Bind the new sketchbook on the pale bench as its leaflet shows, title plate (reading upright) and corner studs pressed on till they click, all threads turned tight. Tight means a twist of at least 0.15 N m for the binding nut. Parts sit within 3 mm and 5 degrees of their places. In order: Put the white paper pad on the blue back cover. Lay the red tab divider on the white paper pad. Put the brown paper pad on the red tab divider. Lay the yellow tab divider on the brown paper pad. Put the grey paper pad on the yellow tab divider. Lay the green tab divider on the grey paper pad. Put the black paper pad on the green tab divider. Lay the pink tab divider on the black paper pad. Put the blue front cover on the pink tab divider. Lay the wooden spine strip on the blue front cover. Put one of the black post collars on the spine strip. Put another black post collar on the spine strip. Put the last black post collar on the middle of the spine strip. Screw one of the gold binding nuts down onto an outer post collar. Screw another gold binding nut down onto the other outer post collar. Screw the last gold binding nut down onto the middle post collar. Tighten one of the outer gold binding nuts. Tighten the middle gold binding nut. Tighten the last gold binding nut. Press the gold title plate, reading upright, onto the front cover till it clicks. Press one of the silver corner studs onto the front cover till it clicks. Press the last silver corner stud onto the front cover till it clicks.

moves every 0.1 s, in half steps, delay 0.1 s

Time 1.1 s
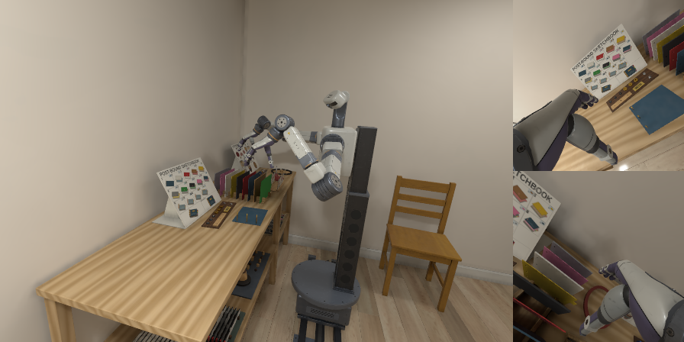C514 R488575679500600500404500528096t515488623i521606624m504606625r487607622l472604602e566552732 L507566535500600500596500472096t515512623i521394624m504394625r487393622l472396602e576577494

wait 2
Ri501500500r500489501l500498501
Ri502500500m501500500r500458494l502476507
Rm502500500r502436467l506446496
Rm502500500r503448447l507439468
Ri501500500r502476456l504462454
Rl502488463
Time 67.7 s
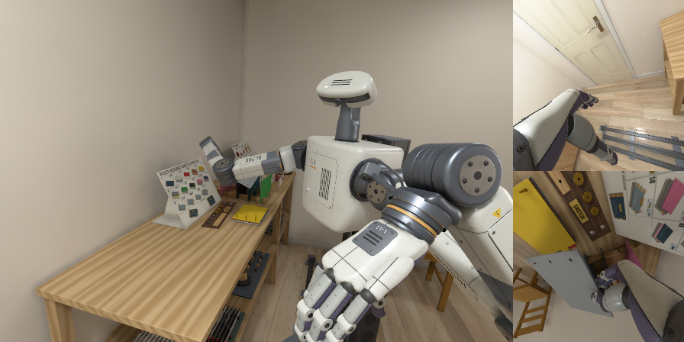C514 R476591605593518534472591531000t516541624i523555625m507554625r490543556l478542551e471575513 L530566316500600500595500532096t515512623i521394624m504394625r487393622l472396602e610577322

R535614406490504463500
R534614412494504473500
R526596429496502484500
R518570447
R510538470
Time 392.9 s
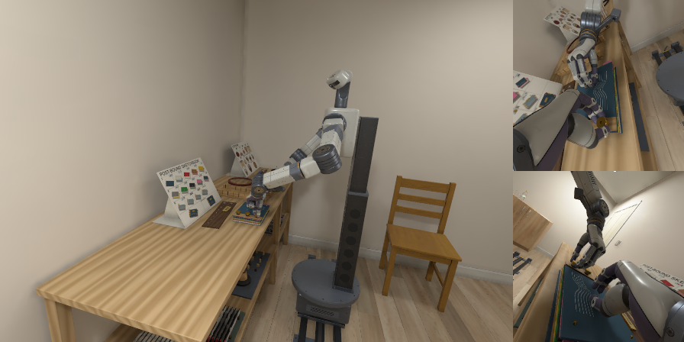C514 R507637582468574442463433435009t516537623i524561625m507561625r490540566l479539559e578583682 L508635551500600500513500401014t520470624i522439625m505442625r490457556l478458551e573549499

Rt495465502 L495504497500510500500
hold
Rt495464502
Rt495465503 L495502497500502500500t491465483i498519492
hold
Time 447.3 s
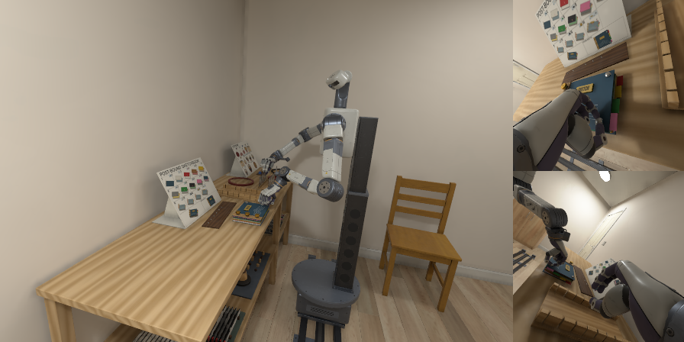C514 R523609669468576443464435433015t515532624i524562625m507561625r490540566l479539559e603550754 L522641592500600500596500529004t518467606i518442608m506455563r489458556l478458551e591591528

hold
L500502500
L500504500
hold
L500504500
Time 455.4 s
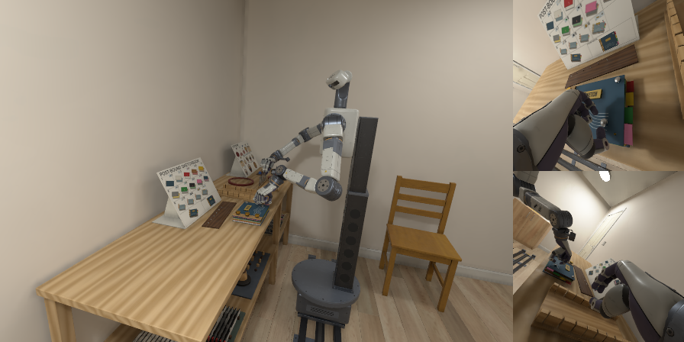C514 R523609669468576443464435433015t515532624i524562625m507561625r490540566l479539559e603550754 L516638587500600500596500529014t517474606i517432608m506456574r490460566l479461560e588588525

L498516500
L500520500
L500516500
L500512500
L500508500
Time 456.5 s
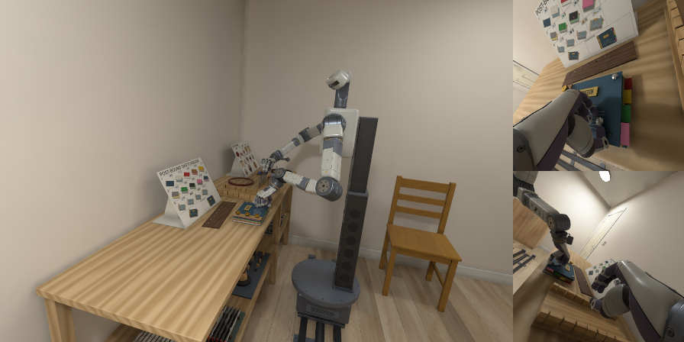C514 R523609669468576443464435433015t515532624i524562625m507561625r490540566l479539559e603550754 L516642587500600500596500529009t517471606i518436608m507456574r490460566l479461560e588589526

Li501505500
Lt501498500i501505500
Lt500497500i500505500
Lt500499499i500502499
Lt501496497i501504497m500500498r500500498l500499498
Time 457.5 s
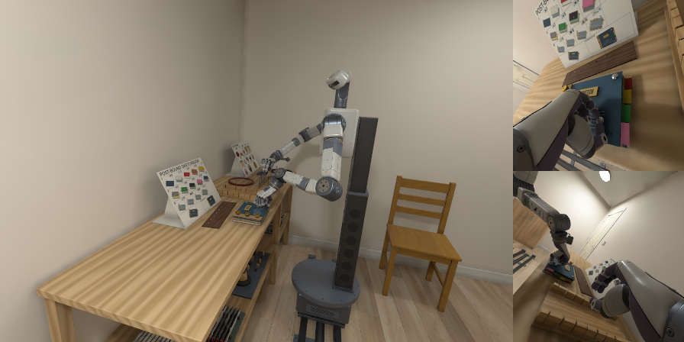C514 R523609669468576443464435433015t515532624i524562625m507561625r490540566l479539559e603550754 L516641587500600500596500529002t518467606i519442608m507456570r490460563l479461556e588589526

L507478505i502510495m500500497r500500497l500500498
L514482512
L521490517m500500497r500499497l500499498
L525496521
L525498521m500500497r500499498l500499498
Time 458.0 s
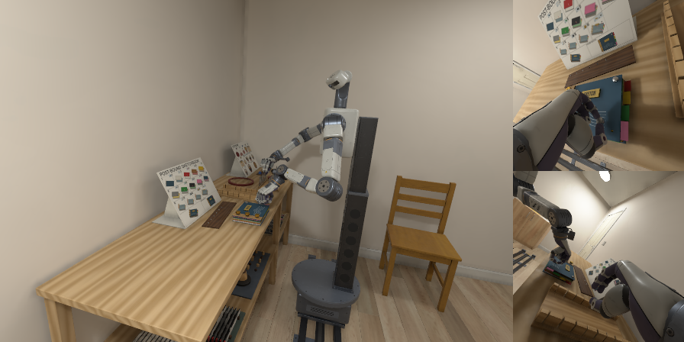C514 R523609669468576443464435433015t515532624i524562625m507561625r490540566l479539559e603550754 L519637589500600500596500529002t517467606i518442608m507456566r490460559l479461553e589589526

L518500515
hold
Lm500499499r499499499l500499499
hold
hold
Li502510494r500498499
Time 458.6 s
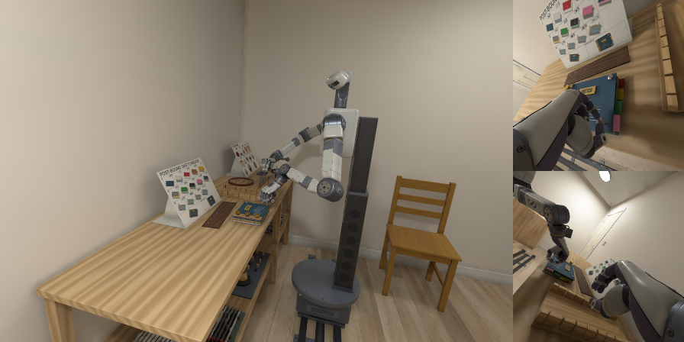C514 R523609669468576443464435433015t515532624i524562625m507561625r490540566l479539559e603550754 L522637592500600500596500529003t517467606i518442608m507455563r490457556l478459551e591591528

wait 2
L500510500
L502518502
L502520502
L502516502e498498498
L500510500
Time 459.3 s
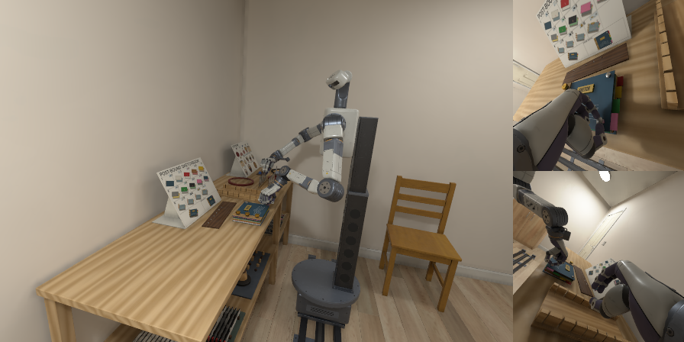C514 R523609669468576443464435433015t515532624i524562625m507561625r490540566l479539559e603550754 L522640592500600500596500529003t517467606i518442608m507455563r490457556l478459551e591591528

L500506500
hold
L500502500
hold
hold
hold
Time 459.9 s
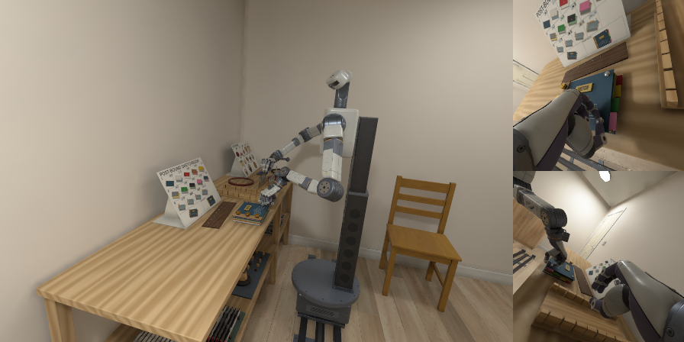C514 R523609669468576443464435433015t515532624i524562625m507561625r490540566l479539559e603550754 L522641592500600500596500529003t517467606i518442608m507455563r490457556l478459551e591591528

L502502500
hold
L500502500
hold
L500502500
hold
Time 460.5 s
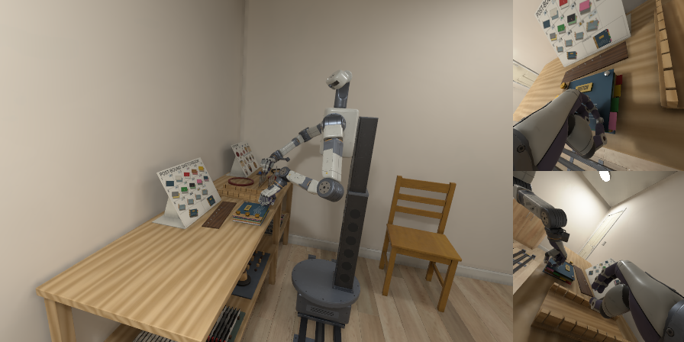C514 R523609669468576443464435433015t515532624i524562625m507561625r490540566l479539559e603550754 L522641592500600500596500529003t517467606i518442608m507455563r490457556l478459551e591591528

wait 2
Lt500496498i501505497
L500502500t500500501i500501500
Lt500502500i500498500
Lt500505500i499496500
Lt500506501i499493500m500501503r500501502l500501501
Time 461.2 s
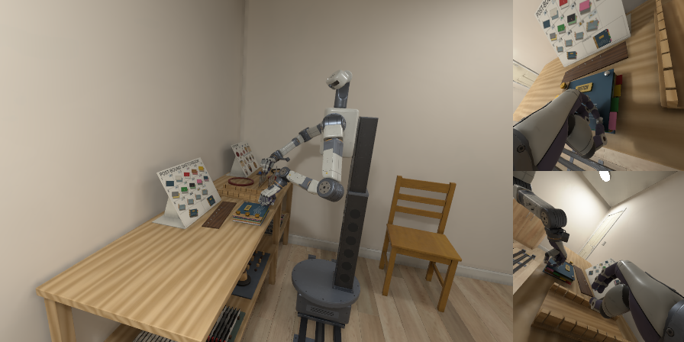C514 R523609669468576443464435433015t515532624i524562625m507561625r490540566l479539559e603550754 L522641592500600500596500529004t517468607i518441608m507455563r490457556l478459551e591591528

Lt500505500i499494500m500501506r500504504l501502505
Lt500501500r500501505l500501504
Lt500498499i500499499m500500506r500501503l500501503
L500496500m500500506r500499504l500501505
L500490500i500501500
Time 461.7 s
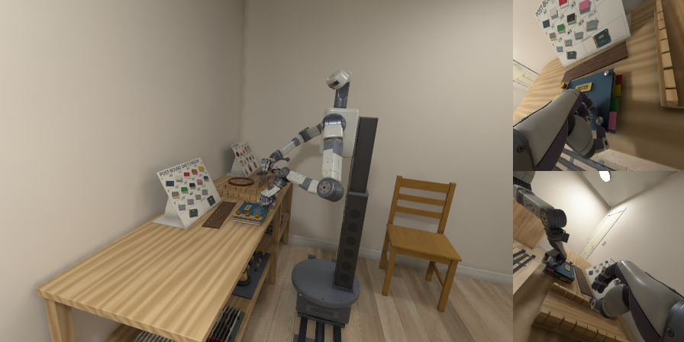C514 R523609669468576443464435433015t515532624i524562625m507561625r490540566l479539559e603550754 L522642592500600500596500529012t517472607i517434608m507456569r490459560l478460555e591591528

L500484500r500499503
L498482500r500500502
L498486500
L500492500
Lr500501501
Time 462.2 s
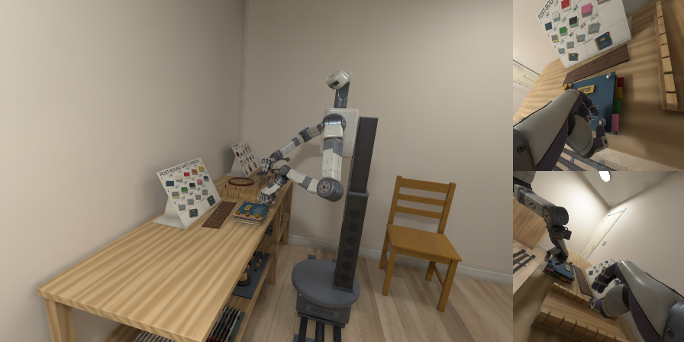C514 R523609669468576443464435433015t515532624i524562625m507561625r490540566l479539559e603550754 L522638592500600500596500529010t517471606i517435608m507457574r490459565l478461559e590591528

hold
Lr500501501
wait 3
Lt501495500i501505500
hold
Lt500496500i500505500
Lt500498500i501505500
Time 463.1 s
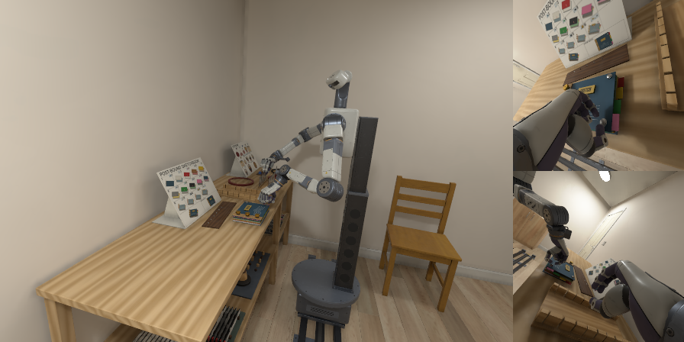C514 R523609669468576443464435433015t515532624i524562625m507561625r490540566l479539559e603550754 L522638592500600500596500529005t518468606i518439608m507457574r490460566l478461559e590591528

Li501505500
Lt500499500i501505500
Lt500498500i500505500
Lt500497500i500505500
Lt500496500
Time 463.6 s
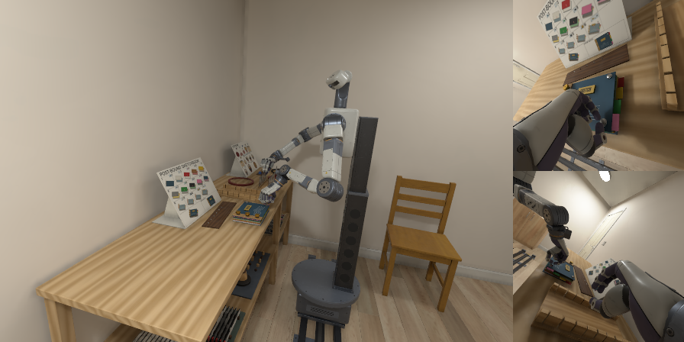C514 R523609669468576443464435433015t515532624i524562625m507561625r490540566l479539559e603550754 L522638592500600500596500529000t518465606i519446608m507457574r490460566l478461559e590591528

hold
Lt500496500
L500504500t500496500
L500508500t500495499i500501499
L500512500t500498498i501503498
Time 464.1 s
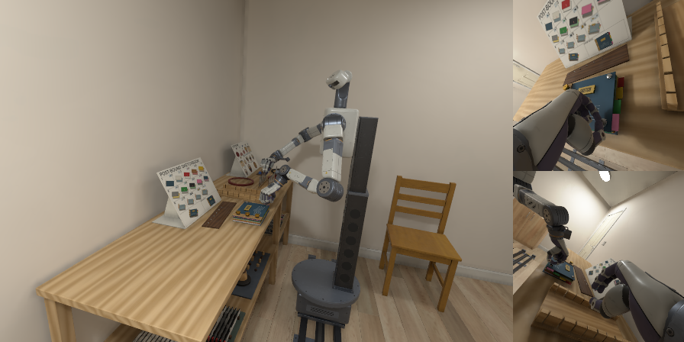C514 R523609669468576443464435433015t515532624i524562625m507561625r490540566l479539559e603550754 L522638592500600500596500529000t518460607i519448609m507457574r490460566l478461559e590591528

L500514500m500500498r500500498l501499498
L500516502m500500497r500500497
L502518502t501494497i501506497m500500497l501499497
L502522502t501490495i501509495m500500497r500500497
L502526502t502489495i502510495m500500497r500500497l500500498
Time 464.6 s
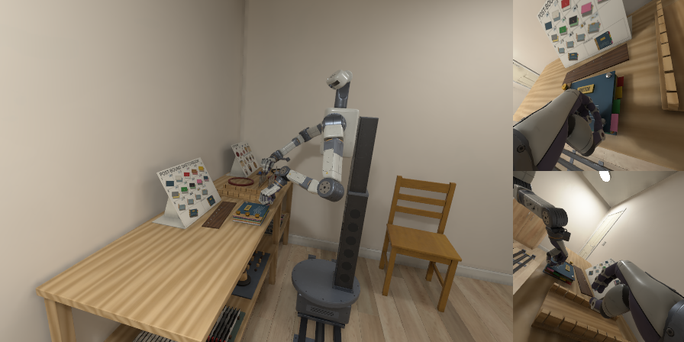C514 R523609669468576443464435433015t515532624i524562625m507561625r490540566l479539559e603550754 L522640592499600500596501529000t517460605i520449606m507456571r490460563l479460557e591591528

Lm500500497l500500498
L502524502m500500497r500500497l500499498
L502524500m500500497l501499498
Lm500500497r500499497l500499498
Lm500500497l500499498
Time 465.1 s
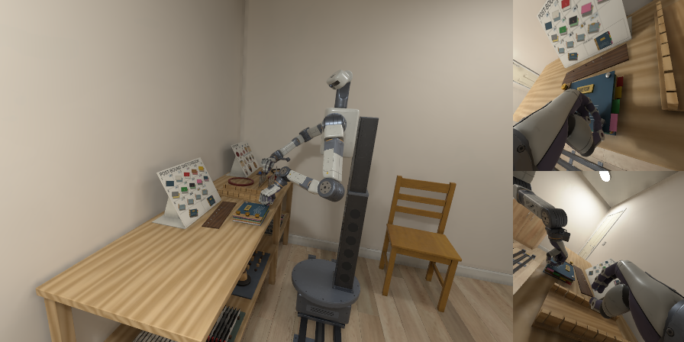C514 R523609669468576443464435433015t515532624i524562625m507561625r490540566l479539559e603550754 L522640592498600501596501529000t516460604i520450606m507456566r490460559l479459553e591591528

Lm500499498
Lm500499498r500499498l500499498
L502518500
L502506500r499499499
L502492500r499498499
L502478500
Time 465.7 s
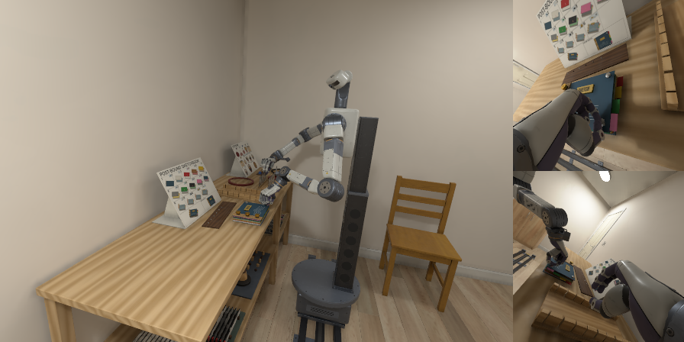C514 R523609669468576443464435433015t515532624i524562625m507561625r490540566l479539559e603550754 L522640592499600500596501529000t516460605i519450606m507455563r490458556l478458551e591591528

L502462500t502491495i501507495m500500501r500499501l500500501
L502450500t501498498i500500498m500501505r500501504l501502504e485494494
L495438493t501507500i499490500m499501506r500502507l501502506e478490489
L481424483t500518502i496478501m499502508r500502508l501502507e471484484
L466418465t500510501i498488501m500500507l500501503e468476476
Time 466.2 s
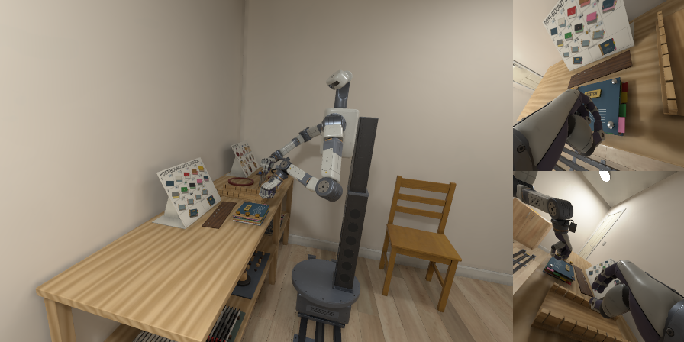C514 R523609669468576443464435433015t515532624i524562625m507561625r490540566l479539559e603550754 L522629591500600500596500529000t517462605i519445607m506456568r490459561l479460555e589590527

L454422446t499515501i497483500r500501503l500500502e466466465
L446432435i499493500m500499503r500500502l500500502e467458456
L441432432t498515505i498486505r500500501
L442434434t499508502i499493503
L441432432t498509509i499492510
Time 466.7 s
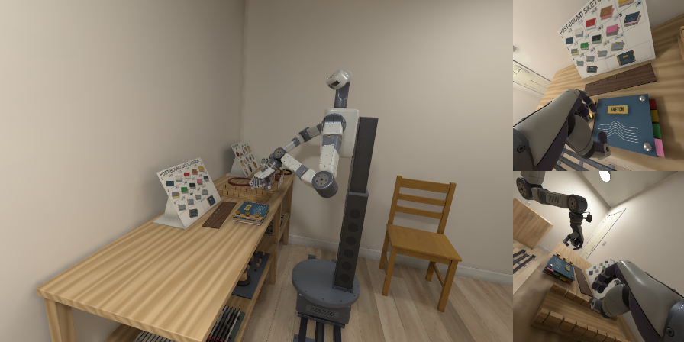C514 R523609669468576443464435433015t515532624i524562625m507561625r490540566l479539559e603550754 L510610578500600500596500529029t516484609i516422611m506456574r490459566l478461559e581582518

L449440439i499493509
L458452452t500508511i500492511
L473470470t500507508
L488486486
Li500500501
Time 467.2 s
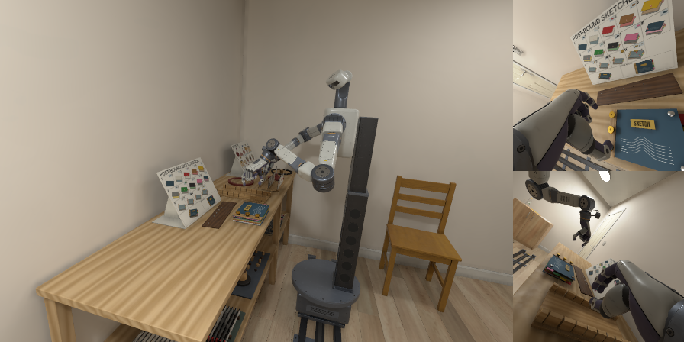C514 R523609669468576443464435433015t515532624i524562625m507561625r490540566l479539559e603550754 L499598566500600500596500529047t515495622i515411624m506456574r490460566l478461560e576573512

L500502500
hold
hold
hold
hold
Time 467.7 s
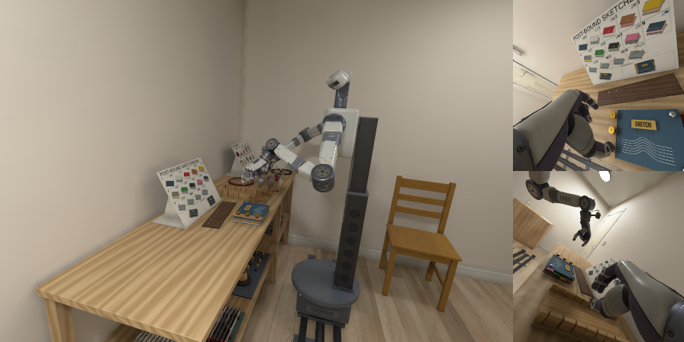C514 R523609669468576443464435433015t515532624i524562625m507561625r490540566l479539559e603550754 L499598566500600500596500529048t515496623i515411624m506456574r490460566l478461560e576572511

hold
hold
hold
hold
hold
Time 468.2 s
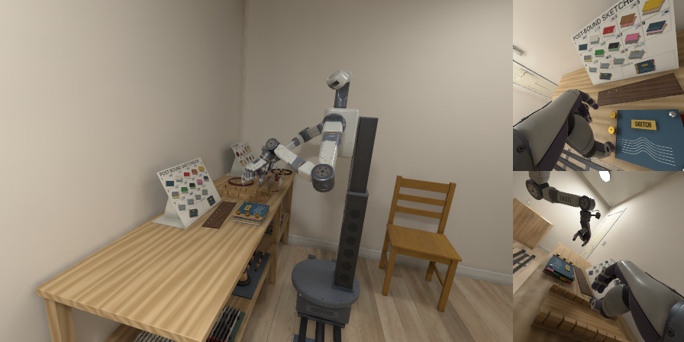C514 R523609669468576443464435433015t515532624i524562625m507561625r490540566l479539559e603550754 L499599566500600500596500529048t515496623i515411624m506456574r490460566l478461560e576572511

done
